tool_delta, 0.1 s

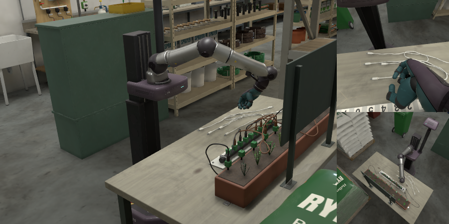R 354 717 1727, -38 80 -46, -38 32 87, 6, tips 17 32 106, 18 62 108, 6 43 74, -10 40 66, -21 39 59. Base. Camera 845, -2 38 93, 100 6 0

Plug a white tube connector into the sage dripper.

R509503523493493476499t500500500i500500500m500500500r500500500l500500500 B500500500
